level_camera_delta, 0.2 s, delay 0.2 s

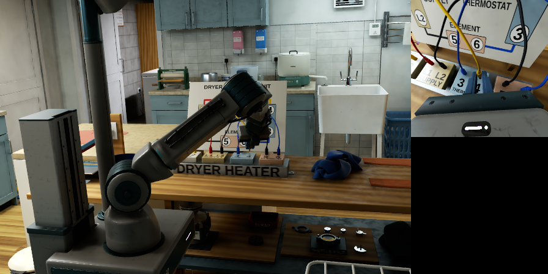R 151 452 1602, -7 69 72, 99 -1 11, 11. Base. Camera 556, -1 25 97, 100 5 0

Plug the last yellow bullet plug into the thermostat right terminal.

R500505500500500500495 B500500500
